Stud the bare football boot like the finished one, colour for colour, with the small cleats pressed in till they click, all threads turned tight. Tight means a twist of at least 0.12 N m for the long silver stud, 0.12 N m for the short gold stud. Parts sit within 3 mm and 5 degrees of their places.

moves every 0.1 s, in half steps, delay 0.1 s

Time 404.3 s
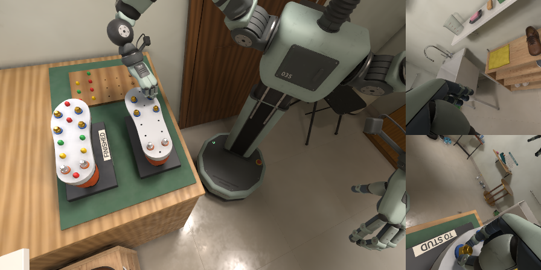C557 R471633371500600501547501412004t512528604i513552605m506537555r492534550e497533402 L586585269501600500537500593081t513510603i518411604m503411605r489410602e653525327

R502498502500604500500e540468475
R504498502500604500500e545472456
R504498502500606502500e553476441
R502498500500606502500t504512496m500501499r500501499
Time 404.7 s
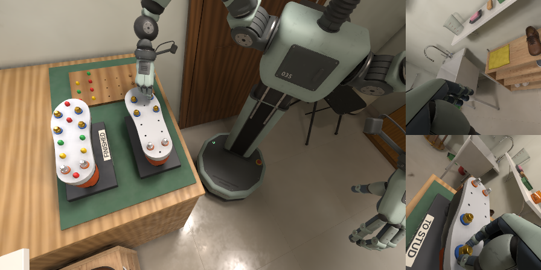C557 R471633371500600501468501405003t512528604i513552605m506537553r492535548e507526394 L586585269501600500537500593081t513510603i518411604m503411605r489410602e653525327

R504498500500602500500
R504498500500594500500
R504500500500586500500
R504500500500580500500
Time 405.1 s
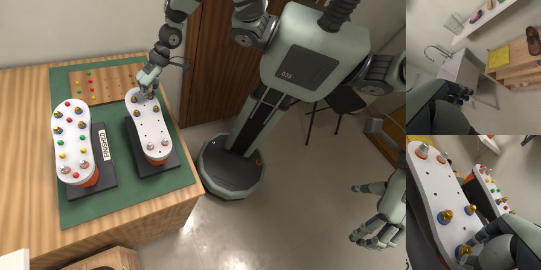C557 R471632371500600501418500443004t513528604i513552605m506538552r492536547e525526374 L586585269501600500537500593081t513510603i518411604m503411605r489410602e652525327

R504500500500580500500e599534413
R504500500500580500500e578522451
R502500500500588500500e548508480
R502500500500598500500e510496501
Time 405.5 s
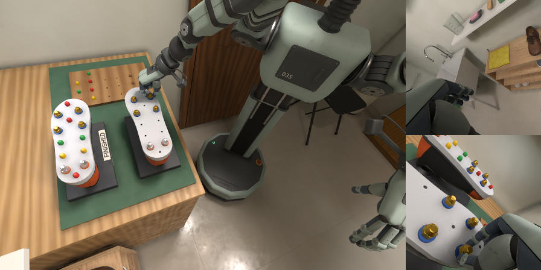C557 R472633371500600500400500510004t513528604i513552605m506538552r492536547e541530362 L586585269501600500537500593081t513510603i518411604m503411605r489410602e653525328

R502498500500606500500e484498503
R502500498500608500500
R502500498500606500500t501511497r500501500
R502498498500606500500
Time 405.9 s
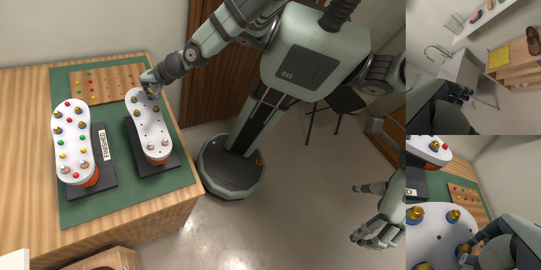C557 R472633371499600501430499572004t514528604i513552605m506538552r492536547e536531362 L586585269501600500537500593081t513510603i518411604m503411605r489410602e653525327

R502500500498606500500
R502500500498606500500
R502498500498604498500
R502498502498604498500
